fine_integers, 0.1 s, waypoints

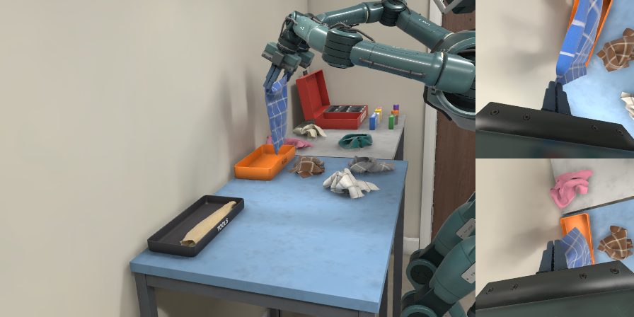R 636 -197 309, 49 -18 -86, -87 -1 -49, 2. L 629 16 315, 51 1 -86, -86 0 -51, 2. Base. Camera 125 1398 499, 40 -87 -28, -92 -40 -7
63614,-19712,30949,-19524,20324,-7088,184,62899,1627,31490,-19182,19199,-5134,181,0,0,0

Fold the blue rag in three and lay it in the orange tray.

66765,-19441,28949,-19193,20071,-7500,5,66049,1898,29490,-18712,18699,-5862,0,-8,-34,0
